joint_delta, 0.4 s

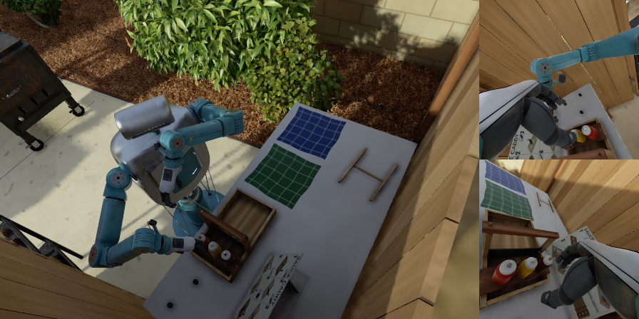R joints 66 55 -31 112 83 -88 1, 487 -247 263, 0 1 -100, 71 70 0, 63, tips 15 8 124, 24 87 125, 6 85 125. L joints 119 -2 -64 89 92 -83 31, 358 -147 425, 1 0 -100, -40 92 -1, 61, tips 15 -9 124, 21 -84 126, 4 -84 126. Torso joints 280. Base. Camera 977 -285 1330, -47 36 -81, 75 65 -15

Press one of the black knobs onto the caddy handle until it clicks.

R325637534552388638644484t500507500i500490500m500491500 L500500500499500499500499t500500500i500500500m500500500
